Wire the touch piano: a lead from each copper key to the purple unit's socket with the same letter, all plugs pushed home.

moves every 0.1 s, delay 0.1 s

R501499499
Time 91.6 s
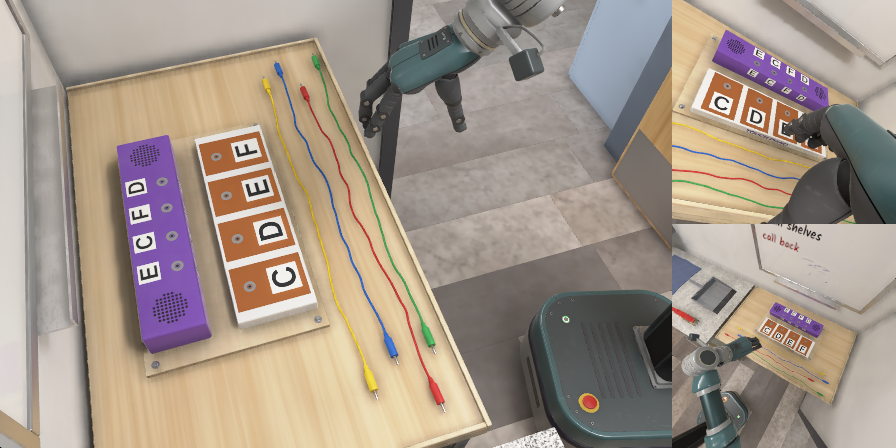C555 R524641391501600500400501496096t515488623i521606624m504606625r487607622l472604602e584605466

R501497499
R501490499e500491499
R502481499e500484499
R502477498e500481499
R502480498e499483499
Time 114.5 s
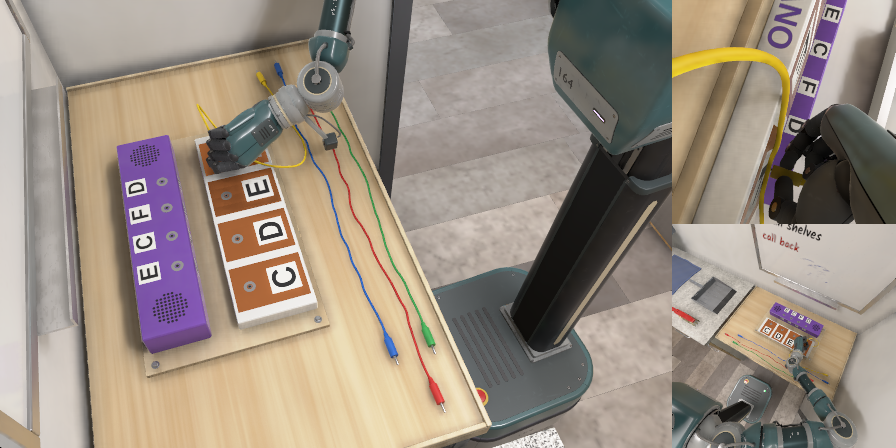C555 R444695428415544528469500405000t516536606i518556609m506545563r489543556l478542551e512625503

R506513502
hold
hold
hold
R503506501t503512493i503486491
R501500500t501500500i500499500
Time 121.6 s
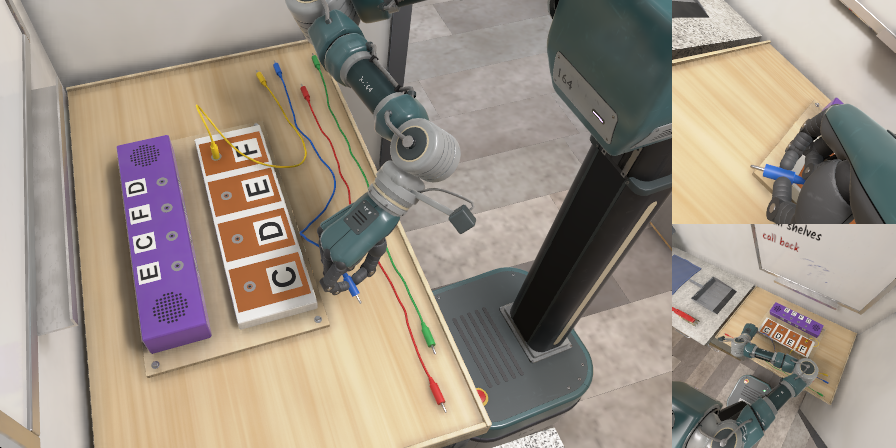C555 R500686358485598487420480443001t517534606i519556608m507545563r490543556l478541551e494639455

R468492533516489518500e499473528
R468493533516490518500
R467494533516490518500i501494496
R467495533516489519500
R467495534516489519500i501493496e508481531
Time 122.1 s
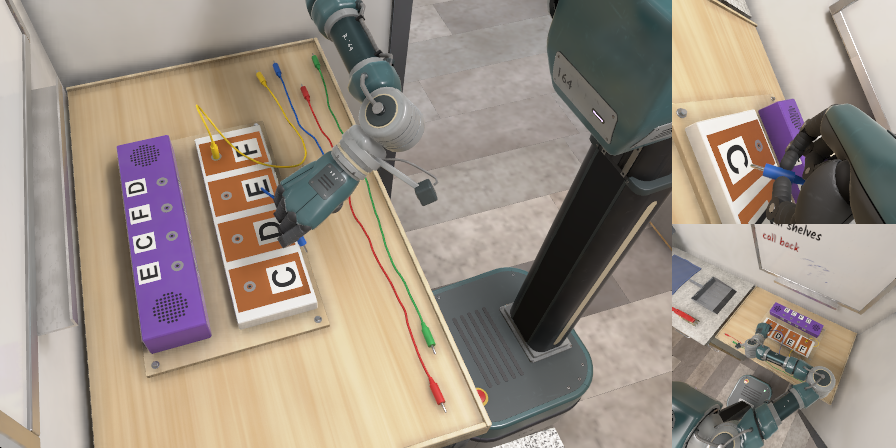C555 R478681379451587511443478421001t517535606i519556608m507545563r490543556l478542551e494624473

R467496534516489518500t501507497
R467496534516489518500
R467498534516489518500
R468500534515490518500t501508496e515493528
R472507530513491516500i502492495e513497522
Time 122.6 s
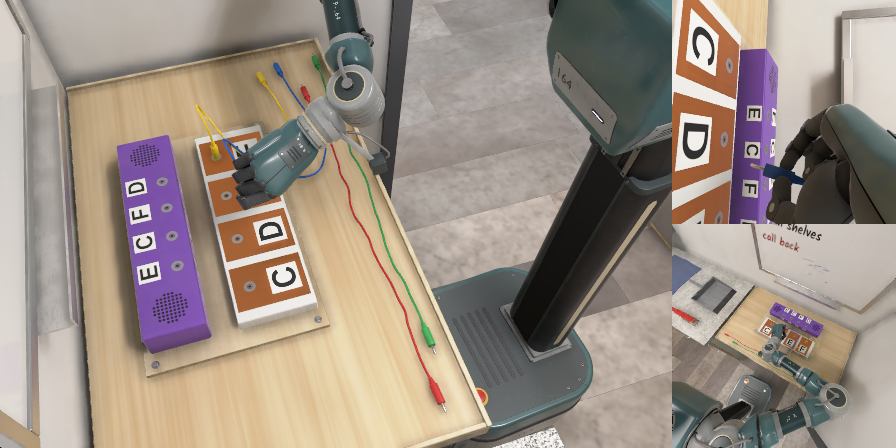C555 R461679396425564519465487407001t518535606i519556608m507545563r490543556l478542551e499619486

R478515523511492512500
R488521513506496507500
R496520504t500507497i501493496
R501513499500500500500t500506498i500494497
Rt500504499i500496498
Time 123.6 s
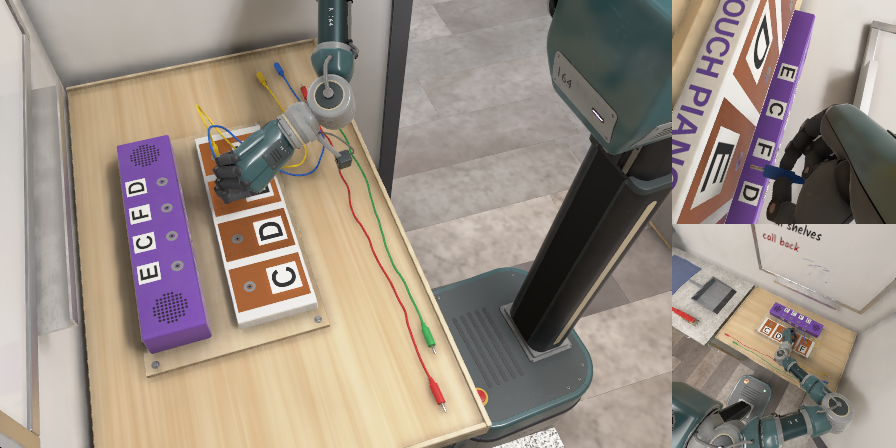C555 R450687406413546519477497403001t517534606i519556608m507545564r490542557l478541552e503622491

R502501499t501505498
R502503499499500500500m500500499
R501505500498500500500r500500499l500501499
R501505500
R501504500m500500499r499501499
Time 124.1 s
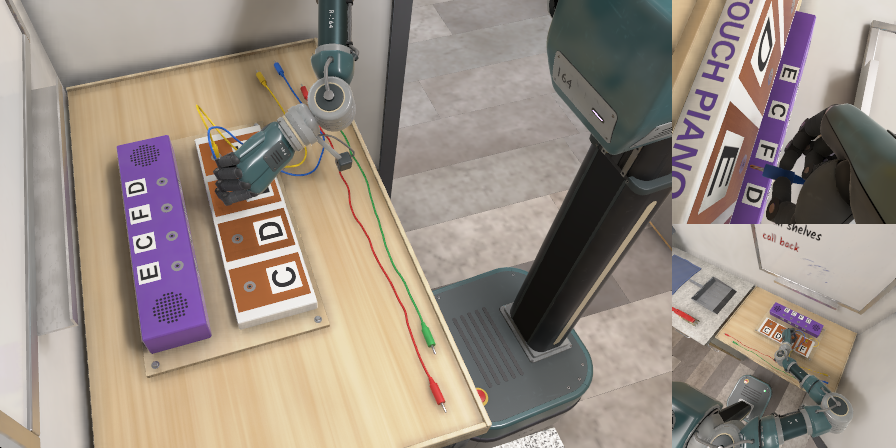C555 R450689406413547518477495403001t517534606i519556608m507545564r490542557l478542551e503623492

R501503499
R501503499i501494497
R501503499t501506497
hold
hold
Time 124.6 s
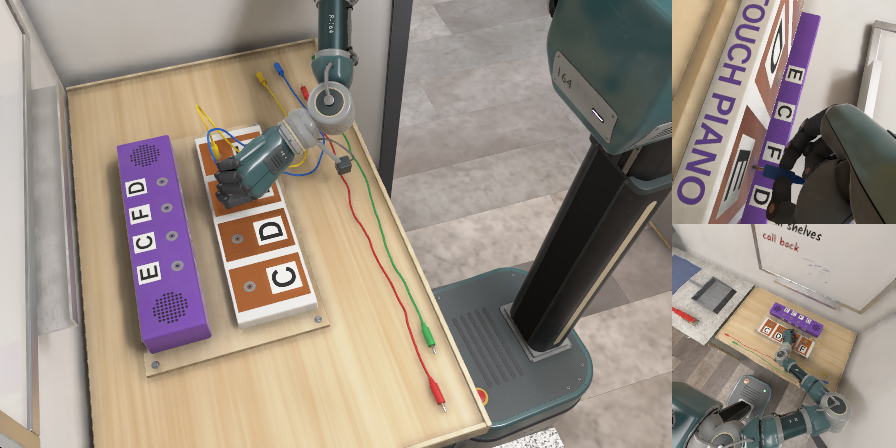C555 R450690406413547518477495403001t517534606i519556608m507545563r489543556l478542551e503624491

Ri501494496
hold
hold
R502501500t501511495i501490494m500500501l501499501
Rt502517490i503484489r500499501
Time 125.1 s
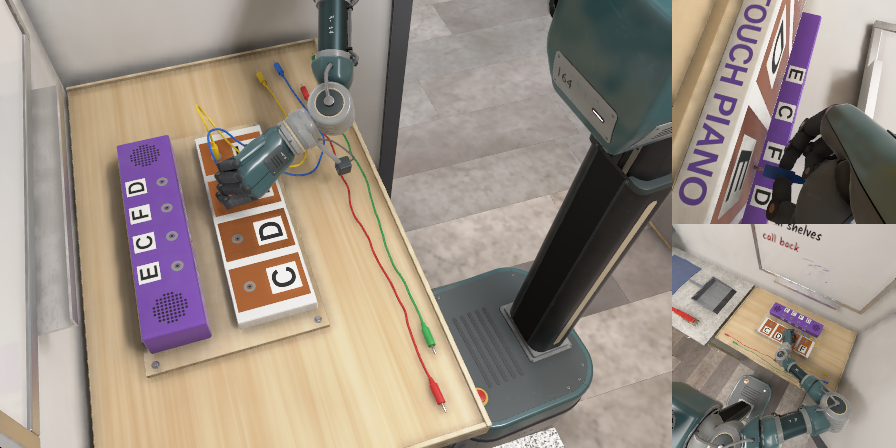C555 R450691406413547518477495403001t517534606i519556608m507545563r489543556l478542551e503624491

R502503501t503518490r501500500
R503505501t503518489i504483488r500500499l500501499
R503507501t503520488i505481486m500500499
R503507500t503522486i505479484
R503508500t504524484i506477481
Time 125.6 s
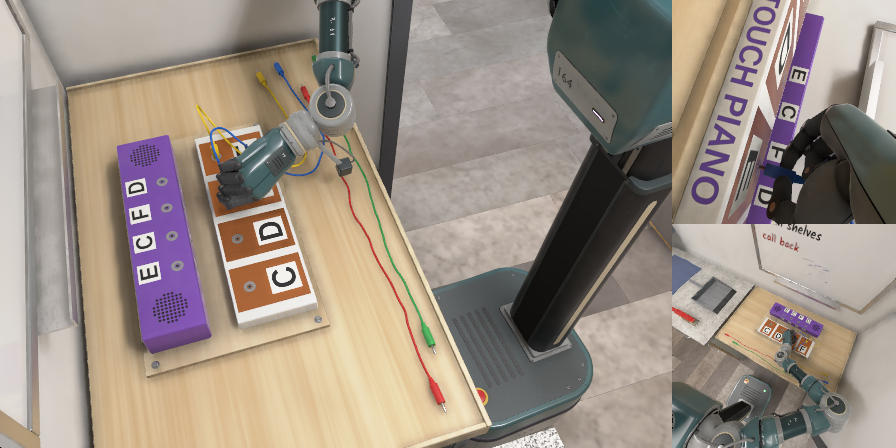C555 R451692407413546518477494403000t517536606i518556608m507545563r490543556l478542551e503625491

R503509501e499502498
R504510501e499501499
R504512501
R504513502
R505512502
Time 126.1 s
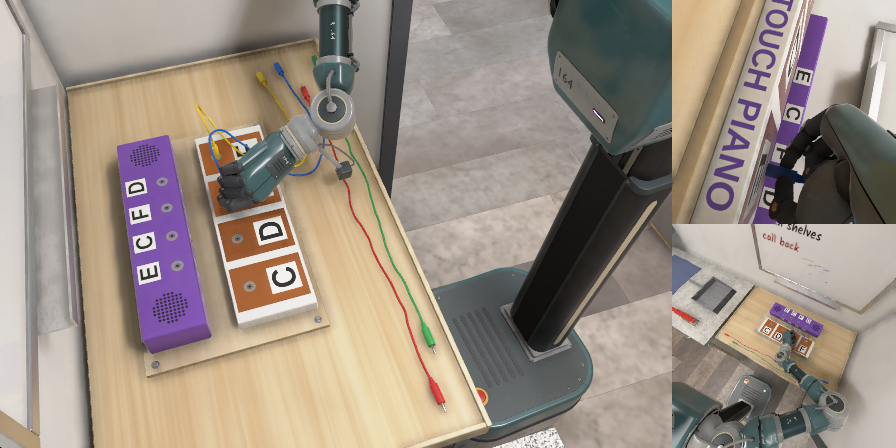C555 R451694407413546518477494403000t515536606i518557609m507545563r490543556l478542551e503626490

hold
R505512502
hold
hold
R503505501t503513493i503486491
R501500500t501500500i500499500
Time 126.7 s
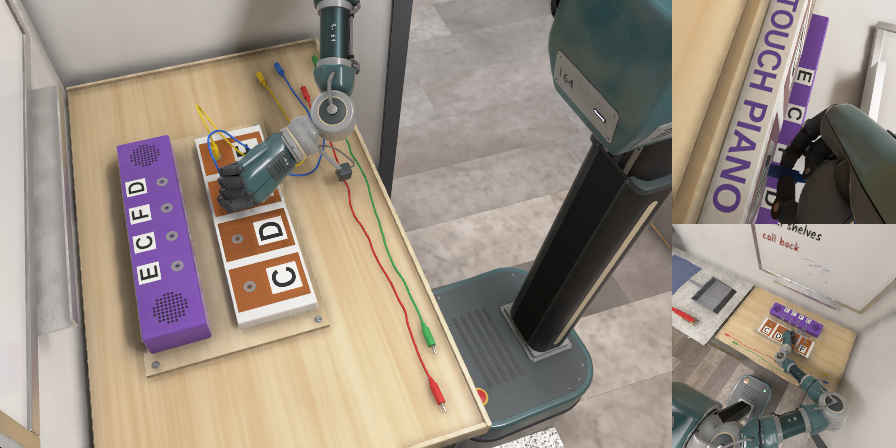C555 R451694407413546518477494403000t515537605i518557609m507545563r490543556l478542551e503626490

R501499500t500499500i500501500
R501499500t500498500i500502500
R501499500t500498500i500502500
R503497499t500497501i500502500
R510491497t501493500i499508499m500499504r500500503l500498503
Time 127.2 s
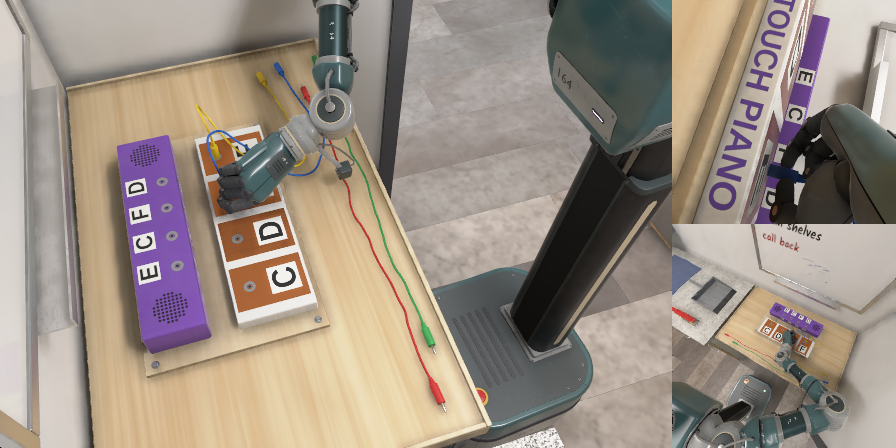C555 R451694407414547518477495403003t515534606i518559609m507545563r490543556l478542551e503626490

R517483495500500500500t502495501i499506499m500499506r500499504l500499503
R523474490498501498500t502497500m500500506r501497505l501498505e499489501
R527469484495503494500m500500506r500498505l501500503
R533474472490507488500t501500500i500499500m500500505r500500504l500500503
R538483463485510483500m500499504r500501503l500500502
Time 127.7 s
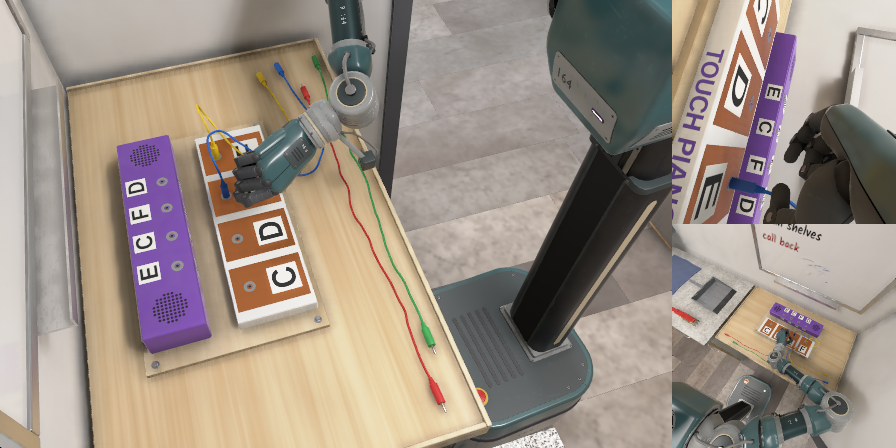C555 R463682400419556518471489405011t517529606i517566608m507544572r490540563l478540556e501622489

R541491459483512480500r500500502e483506466
R541494459483512480500r500500502l500500501e484509463
R541497459482512480500r500499501l500500501e487514463
R541500460482512479500e491519464
R541501461482512479500e494521464
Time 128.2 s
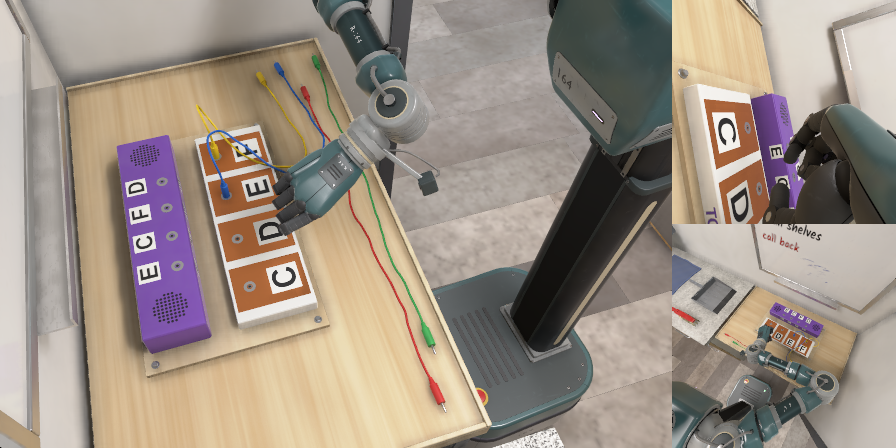C555 R486680378450586509445476420010t517529606i517565608m507543574r490540566l478540558e494628469

R540504461483512480500l501499501
R540506461483512480500
R540508461482512480500e505532467
R541510461482511480500e509533469
R540512461482511480500e514536471
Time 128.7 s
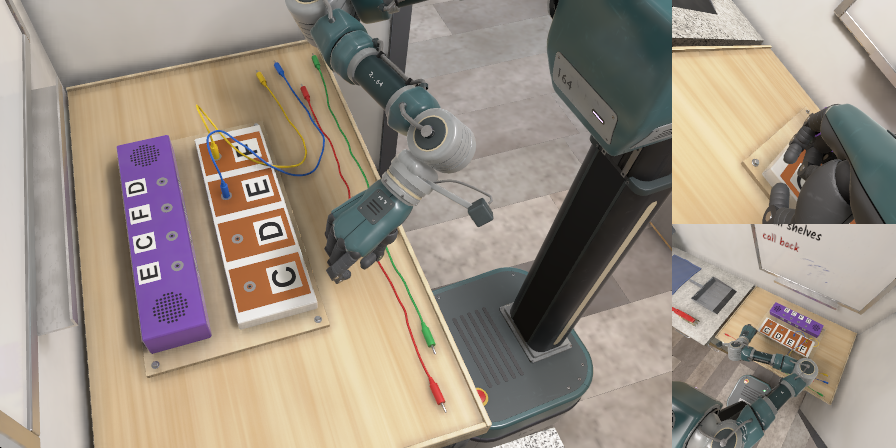C555 R508685357484598487421480443010t517529606i517565608m507543574r490540566l479539559e495644450

R540514462482512480500e518539473
R539516463483511480500e521539476
R534516468485510483500e522535481
R529515473487509486500e522530485
R523514479490506489500e518523490
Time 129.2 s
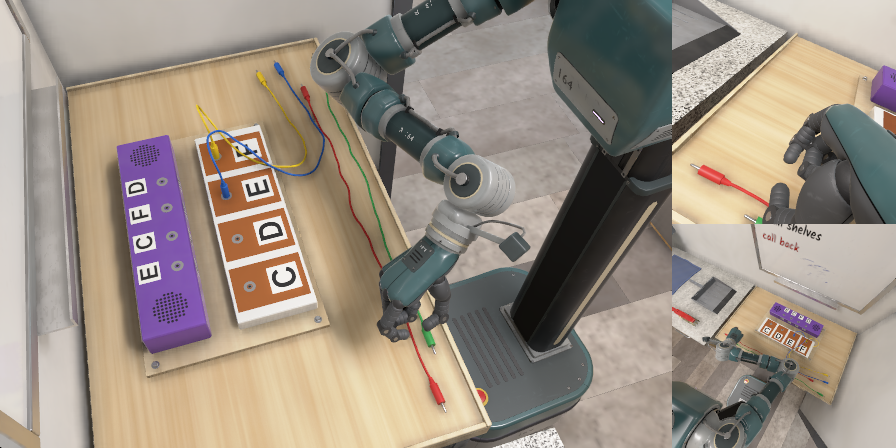C555 R528693338511591460407495464010t517529606i517565608m507543574r490540566l479539559e506663437

R517511484492504492500e514517494
R509505492496503496500
R504501497
R502500499500500500500
R501501500
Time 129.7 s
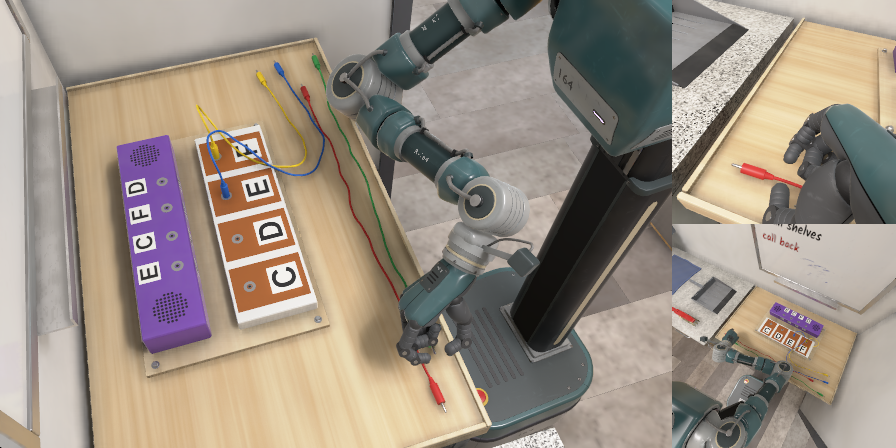C555 R533695333516587453405500469010t517529606i517565608m507543574r490540566l479539559e510668435

hold
R501501499
R501505493
R500510487501499500500
R500515483
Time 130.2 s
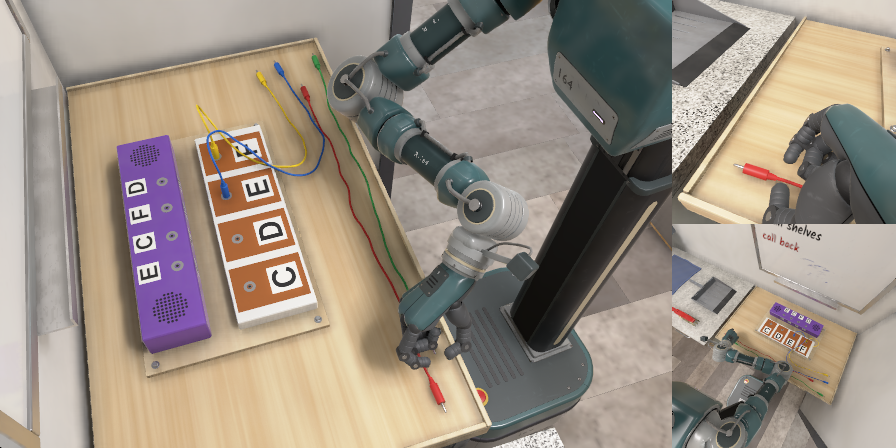C555 R532698331516587453405500468010t517529606i517565608m507543574r490540566l479539559e511668434

R500517482501499501500
R501516486
R502513492t500503500i500496500e503501494
R502510497500500500500t500505500i501494500
R501506499
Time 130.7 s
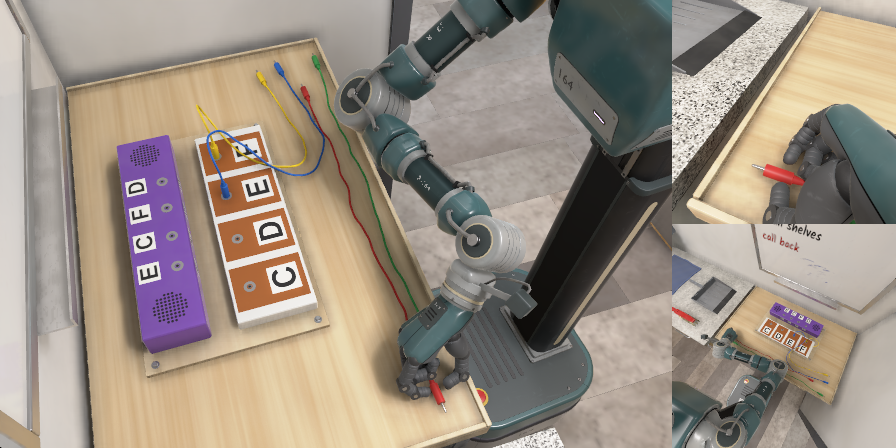C555 R533705325516588454406500467006t517531607i518562608m507543574r490540566l479539559e513670430

R501503500i501494500
Rt500502500i500494500
Rt500502500i500497500
Rt500500499i500498498
Rt501502497i501496496m500500498r500501498l500500498
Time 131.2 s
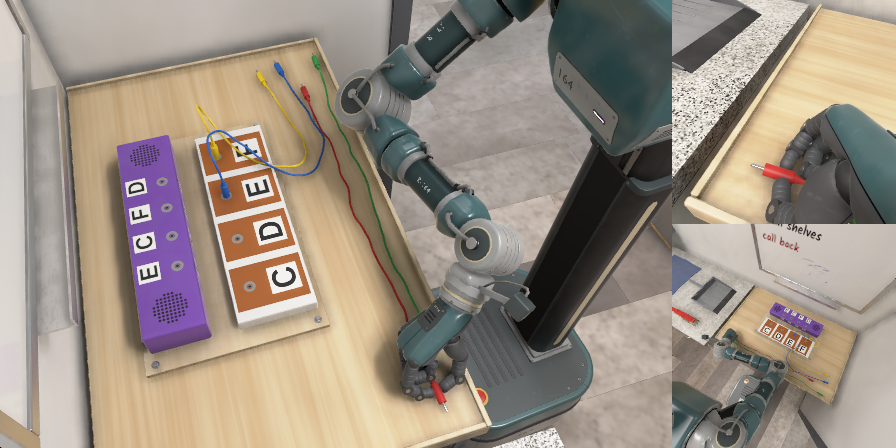C555 R533706325516588454406500467002t517533607i518557609m507543574r490540566l479539559e514670430

R501499500t501505496i501494495m500500497r500500497
R501491500i501495497m500500497r500500497l501500497
R500481500501499501500t500506498i501493498m500500497r500500497
R498476502504498504500m500500497r500500497l501501498
R495475504506496507500t500505498i501494497m500500497r500500497l500500498e487481491
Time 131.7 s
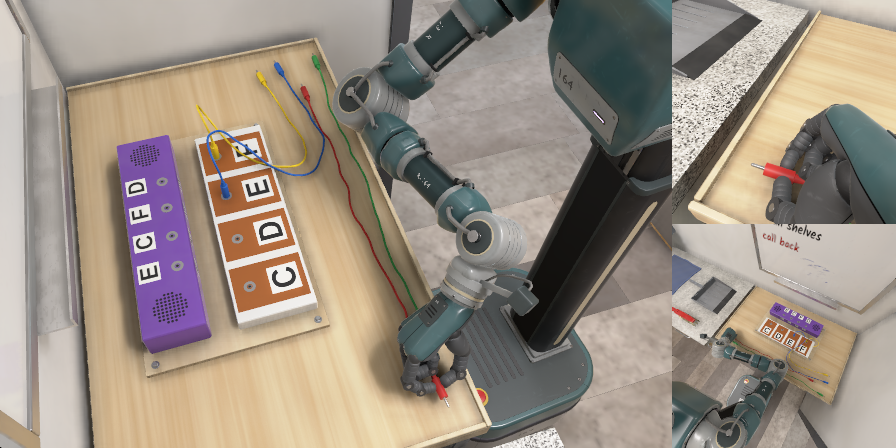C555 R532700325514589457406498466000t518534606i519556608m507543569r490540561l479539556e512668428

R494477505508494509500m500500497r500500497l500500498e485478491
R494479505508494509500m500500497l500500498e487480491
R496484504507496507500m500500497r500501498l500501498e490484493
R497489503505497505500
R499495502503498503500i501494497m500501498r499501498l500501498
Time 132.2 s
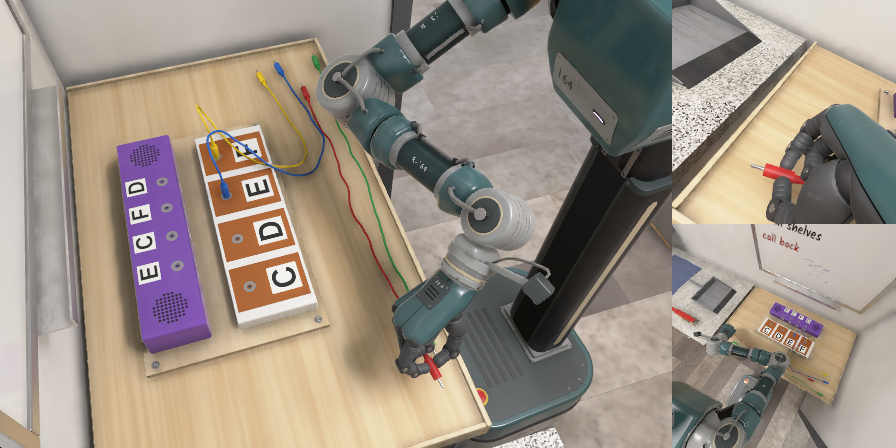C555 R528691328506595468410491458000t517534606i519556608m507543565r491540558l479540553e506660425

hold
R501500500
Rm500501499r500502499l500501499
R500499500
R493497506503498504500
R485494513507495508500
R476492520510493512500
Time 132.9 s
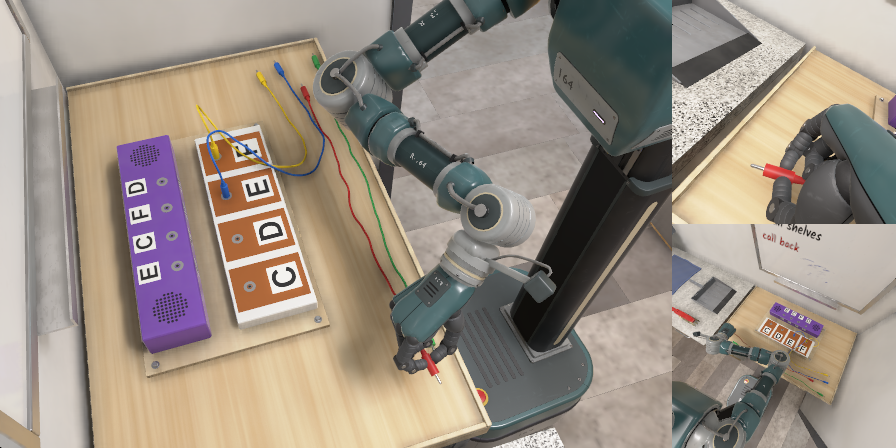C555 R526689330502596473412488454001t517534606i519556608m507545563r490543556l478542550e503655426

R469490525513491515500
R465490528515490517500e480467520
R463491530516490518500e481465523
R462491531516489518500e484467526
R462492531516489518500e487469528
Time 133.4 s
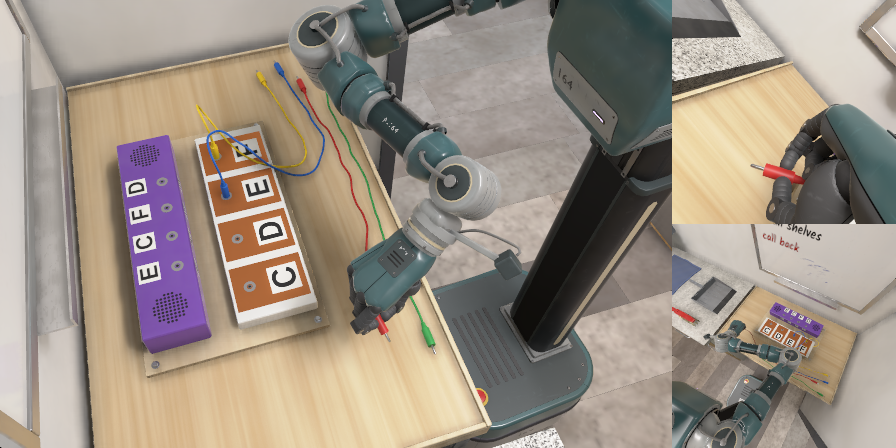C555 R506684345476597495426479436001t517534606i519556608m507545563r490543556l478542550e494639437

R463493531516489518500e490471528
R463494530516490518500e493473527
R463495531516490518500e495474529
R463495531515489518500
R463496532515489518500
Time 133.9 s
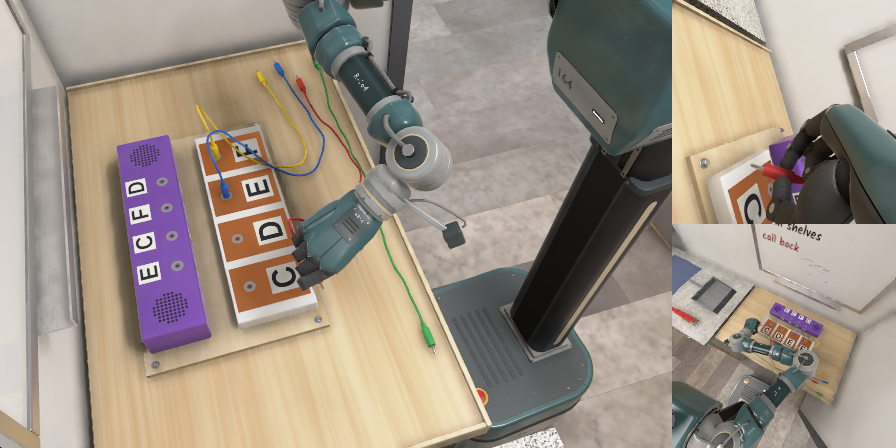C555 R484680363445582514449480417001t517534606i519556608m507545563r490543556l478542550e490625452

R462497532516489518500e502481531
R462499532516489519500e504483530
R463501531515490518500e505486529
R468508527513491516500e505493524
R474515522511493512500
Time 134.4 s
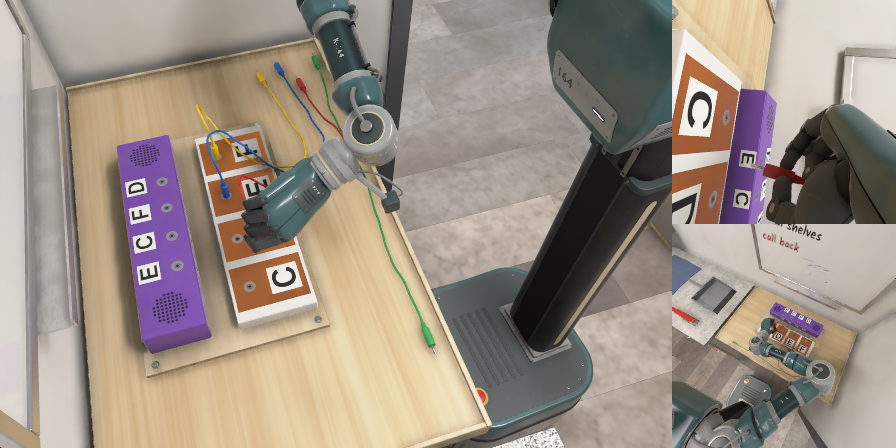C555 R463679380419555520472492404001t517534606i519556608m507545563r490543556l478542550e492617468

R485519512506496507500
R496520503
R502513499
R502505499500500500500
hold
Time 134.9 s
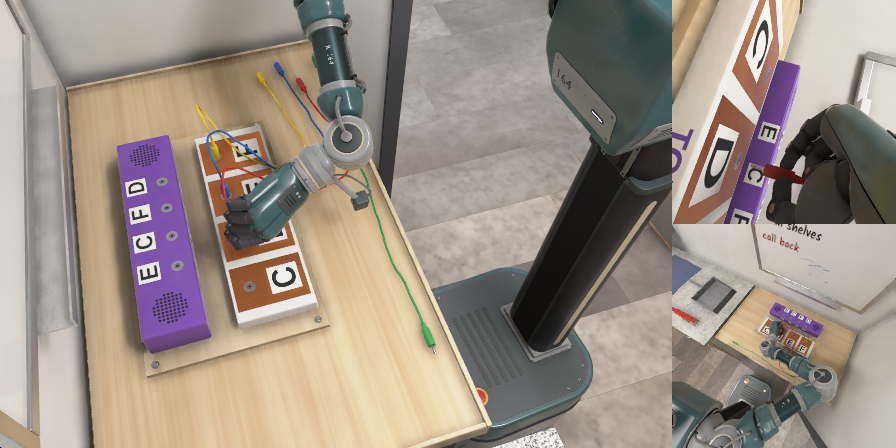C555 R457687385413546519477497403001t517534606i519556608m507545563r490543556l478542550e493621469

hold
R502502499
R502504499
R502505500
R502504500
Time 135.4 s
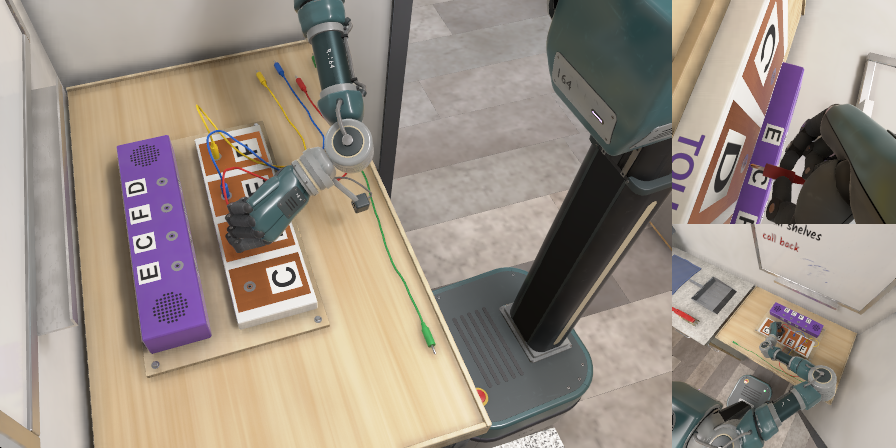C555 R457689385413546519477497403001t517534606i519556608m507545563r490543556l478542550e493623469

R501503500
R501503499
R501503499
R501503499
hold
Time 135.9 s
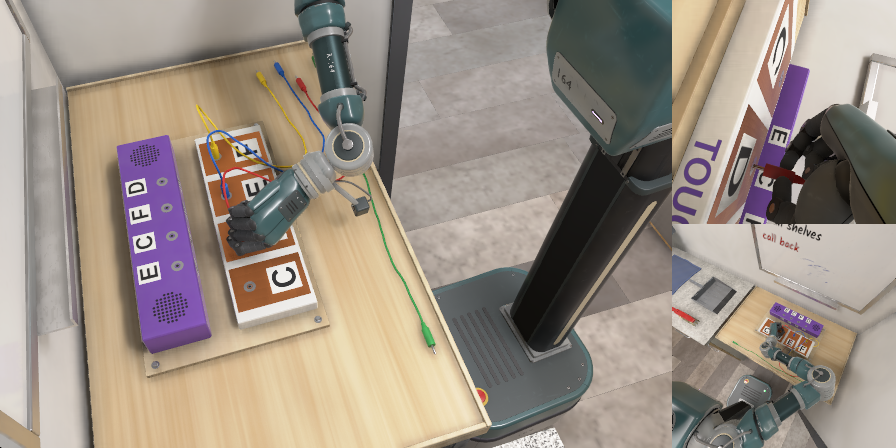C555 R457690385413546519477497403001t517534606i519556608m507545563r490543556l478542550e493624469

R502501500
Rt501506497
hold
R501500500i501493496
Rt501509495i502490494m500500501l500500501
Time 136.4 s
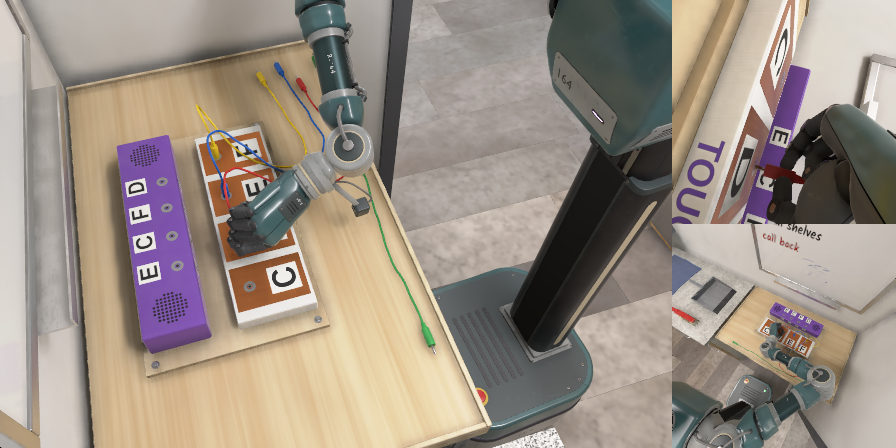C555 R457691385413546519477497403001t517535606i519556608m507545563r490543556l478542550e493624469

Rt503517490i504484489r500500501
R501501500t503523484i505478483e500499500
R502503501t504523484e500500499
R503506501t504524484i506476482r500500499e500502499
R504507501m500500499
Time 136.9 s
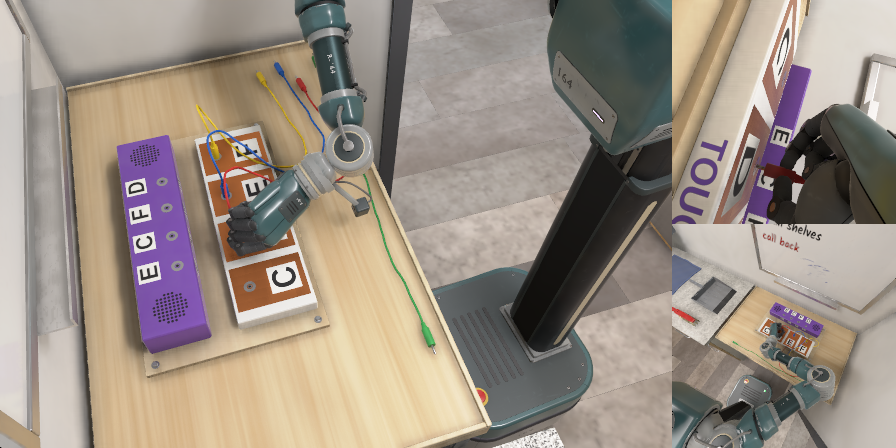C555 R457692385413546519477497403000t517535606i518556608m507545564r490543557l478542551e493624468

R504507501
R503508501
R503510501
R503511502
R503512502
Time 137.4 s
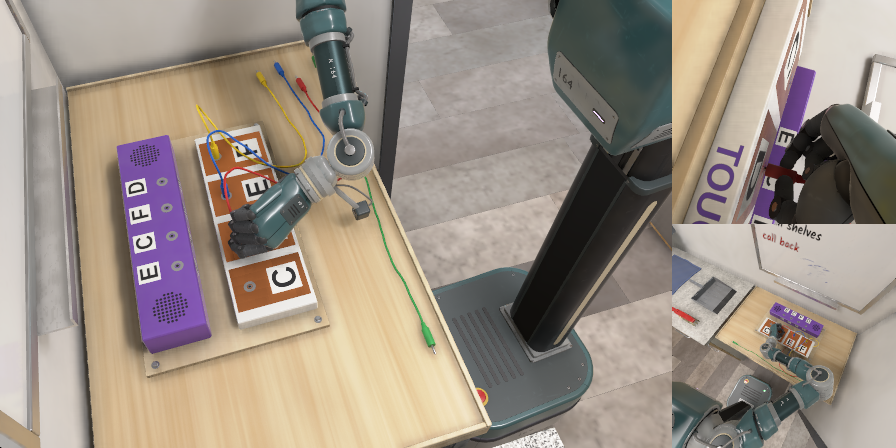C555 R457694385413546519477496403000t516536606i518556609m507545563r490543556l478542551e493626468

R505512502i506475479
R505513503
R505513503
hold
hold
R503506501t505518489i505480486
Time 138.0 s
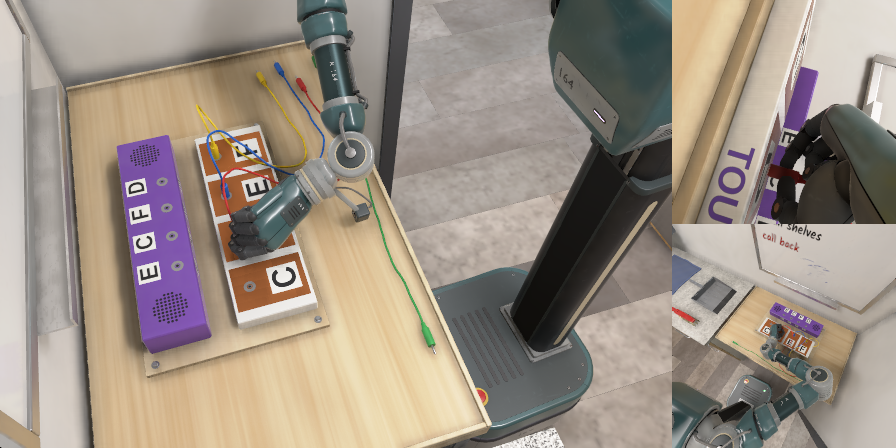C555 R457694385413545518477496403000t514537605i518557609m507545563r490543556l478542551e493626468

R502501500t502506497i502492496
R501499499t500499500i500501500
Rt500499500
R502500500t499498500i499502500
R504498499t500497500i500502500
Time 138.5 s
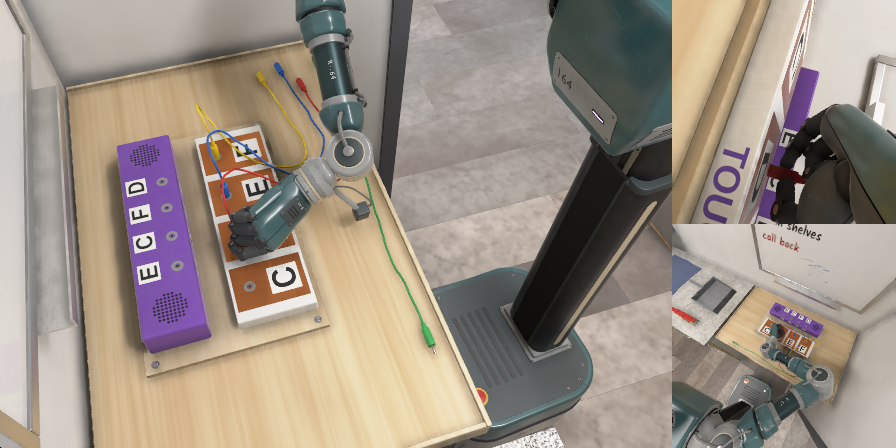C555 R457694385413546519477497403002t514535606i518559610m507545563r490543556l478542551e493626468

R510492498t500494500i499507499m500499502r500499501l500499501e499495498
R516483495t502494500i499508498m500499506r500497503e498491498
R522473492497502498500t502497501i499505499m500498507r500498506l501499503e498490498
R527468490494504494500t502499501m499499507l501498506e498489499
R532473487490507489500i500499500m499500505r500500503e498495495
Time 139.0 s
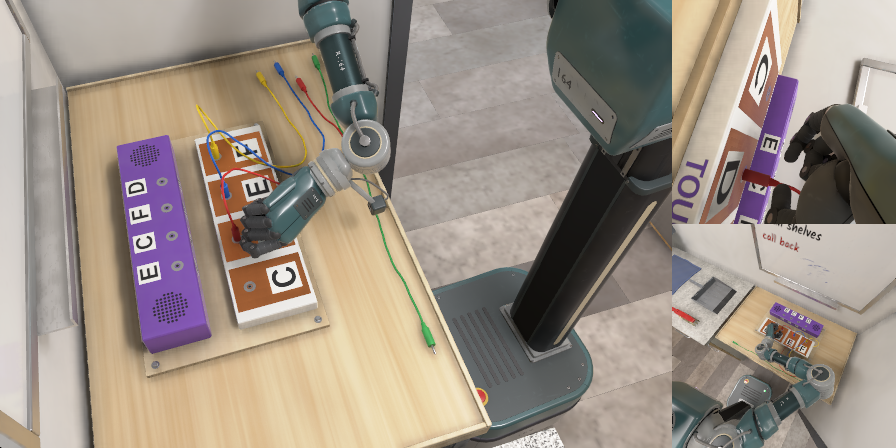C555 R465686383415549519475495403011t516528606i517566608m507543569r490540560l478540554e492623467

R534482485485510484500t501500500m500501504r500500502l500500503e499504491
R536492484483512481500r500500502l500500502e499511489
R535495484482513480500r500500502e499512489
R536497484482512480500r500500502
R536499484482512481500r500500502l501500501
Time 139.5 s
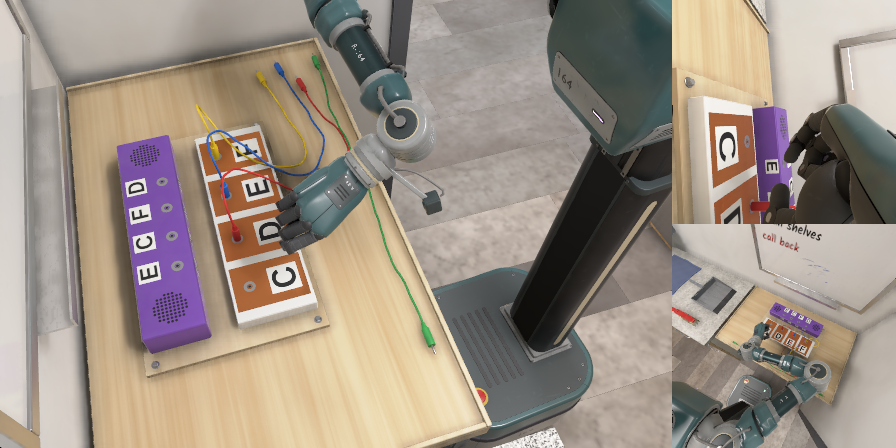C555 R483680375439578515453480414011t517528606i517566608m507544574r490540564l478539559e492625463

R536502485482512481500
R535503485482512481500
R534505485483512480500e505523491
R535507485483512480500e507525490
R535509486482512481500e510529493
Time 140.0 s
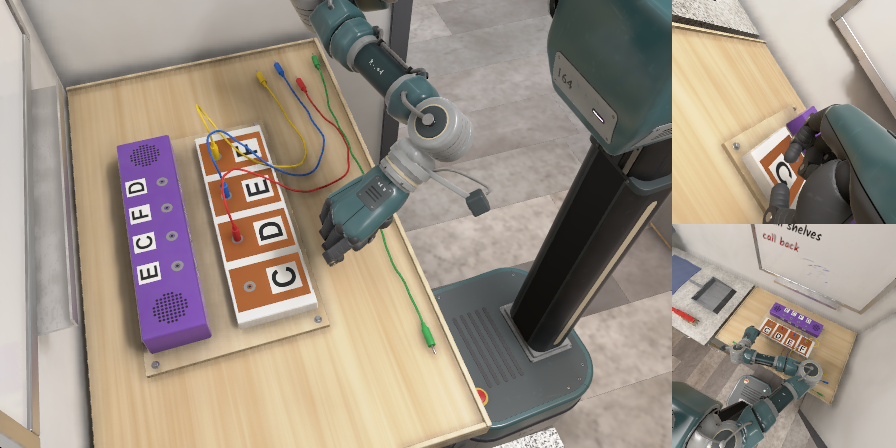C555 R505683366476597494425477438011t517529606i517566608m507544574r490540566l479539560e494640456

R536511486482512481500e512532496
R535513486482512481500e515534497
R535515486482512481500e518536499
R533517487483511482500e521535501
R531518488485510483500e521532503
